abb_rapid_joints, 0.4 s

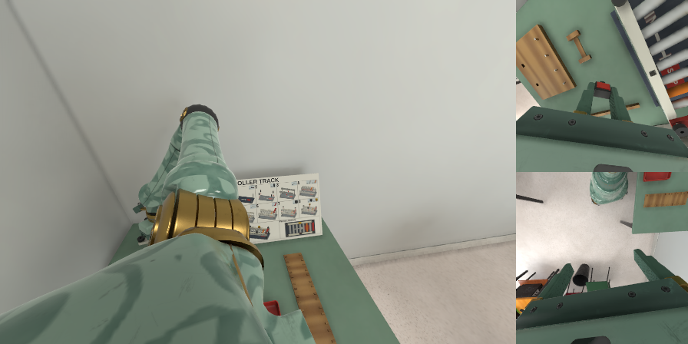R joints 143 33 -102 92 -96 132 -169, 379 -161 1416, 0 0 -100, 0 100 0, 110. L joints -24 106 -101 102 56 36 -37, -144 571 946, -14 -14 -98, 73 65 -20, 27. Torso joints 443. Base. Head 72 32. Camera 63 85 1502, 27 81 -53, 95 -31 0
T_ROB_R: MoveAbsJ [143.1,32.8,-102.3,91.6,-96.0,131.9,-168.5], vmax, fine, tool0;
T_ROB_R: g_MoveTo 110.0;
T_ROB_L: MoveAbsJ [-23.8,105.7,-100.6,101.5,55.6,36.1,-36.7], vmax, fine, tool0;
T_ROB_L: g_MoveTo 27.0;
Set_torso [442.5];
Set_base [0.0,0.0,0.0];
Set_head [71.7,31.7];

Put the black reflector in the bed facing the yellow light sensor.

T_ROB_L: MoveAbsJ [-27.1,107.1,-93.7,85.6,25.4,44.9,-42.7], vmax, fine, tool0;
T_ROB_L: g_MoveTo 0.0;
Set_base [-0.1,0.2,0.0];
